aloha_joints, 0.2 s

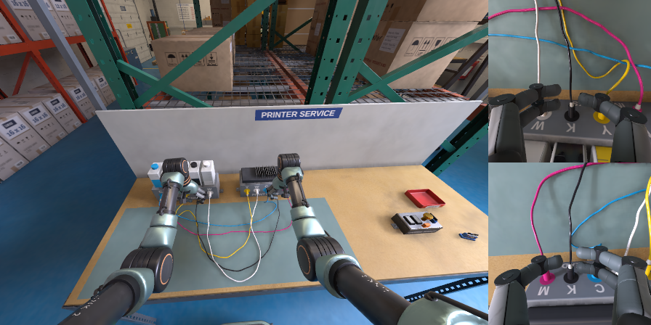R joints 34 -5 72 -4 -102 -88, 603 -202 942, 6 0 -100, 1 100 0, 18, tips 0 -18 129, 12 17 131, -12 17 131. L joints 34 -2 72 4 -103 -92, 601 196 942, 5 -10 -99, 8 99 -9, 23, tips 0 20 129, 12 -19 131, -12 -20 131. Torso joints 819. Base. Camera 140 -5 1588, 74 -5 -67, -6 -100 0
[0.597, -0.042, 1.249, 0.062, -1.794, -1.612, 0.18, 0.000, 0.020, 0.129, 0.012, -0.019, 0.131, -0.012, -0.020, 0.131, 0.597, -0.080, 1.249, -0.072, -1.787, -1.536, 0.14, 0.000, -0.018, 0.129, 0.012, 0.017, 0.131, -0.012, 0.017, 0.131, 0.819, 0.000, 0.000, 0.000]

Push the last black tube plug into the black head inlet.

[0.597, -0.044, 1.253, 0.060, -1.799, -1.611, 0.18, 0.000, 0.020, 0.129, 0.012, -0.019, 0.130, -0.012, -0.020, 0.131, 0.596, -0.080, 1.252, -0.072, -1.789, -1.536, 0.14, 0.000, -0.018, 0.130, 0.012, 0.017, 0.131, -0.012, 0.018, 0.131, 0.819, 0.000, 0.000, 0.000]
